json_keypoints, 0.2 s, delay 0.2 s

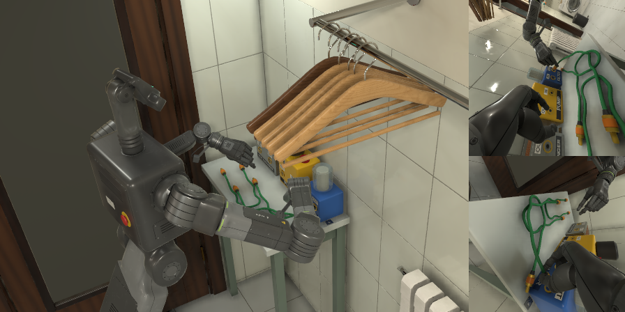R 515 -92 865, 48 -11 -87, 1 99 -12, 0, tips 15 36 124, 16 58 126, 7 45 63, -10 43 56, -22 42 51. L 514 212 907, 55 -24 -80, -7 94 -33, 18, tips 15 -23 124, 15 -70 125, 6 -44 75, -10 -40 66, -22 -39 60. Base. Camera -485 -1259 2163, 45 70 -56, 80 -59 -10
{"right": {"points": [457.6, -78.3, 969.2, 515.2, -101.7, 866.1, 515.3, -81.8, 863.6], "thumb": [15.5, 36.4, 124.3], "index": [16.5, 57.7, 126.0], "middle": [6.7, 45.0, 62.9], "ring": [-10.1, 43.1, 55.8], "little": [-21.9, 41.6, 50.6]}, "left": {"points": [448.3, 240.3, 1002.8, 512.7, 229.7, 900.3, 515.2, 193.4, 912.8], "thumb": [14.8, -23.5, 124.5], "index": [15.2, -70.2, 125.3], "middle": [6.3, -43.6, 74.7], "ring": [-10.0, -40.0, 66.0], "little": [-21.5, -39.2, 59.9]}, "base": [0.0, 0.0, 0.000]}

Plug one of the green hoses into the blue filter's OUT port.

{"right": {"points": [441.4, -86.2, 955.3, 523.2, -108.0, 869.6, 523.3, -88.2, 867.0], "thumb": [17.1, 55.1, 117.3], "index": [19.3, 37.2, 117.9], "middle": [6.6, 45.0, 63.0], "ring": [-10.0, 42.7, 55.8], "little": [-21.2, 40.9, 51.2]}, "left": {"points": [447.5, 240.6, 1003.1, 512.0, 230.0, 900.6, 514.5, 193.5, 913.2], "thumb": [14.8, -23.1, 124.5], "index": [15.1, -70.5, 125.3], "middle": [6.3, -43.6, 74.8], "ring": [-10.1, -39.9, 65.4], "little": [-21.3, -39.2, 60.0]}, "base": [-0.1, 0.1, 0.000]}
